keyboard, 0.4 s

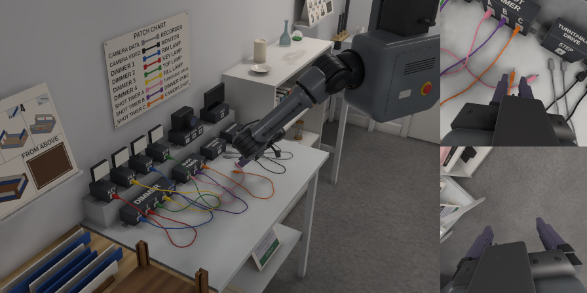R 807 950 2074, 0 100 0, 88 0 47, 94. L 92 1065 1666, -63 77 12, 18 0 98, 26. Base. Camera 1126, 0 51 86, 100 0 0

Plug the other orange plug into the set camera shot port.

L> a12 f26 w1 e2 x8
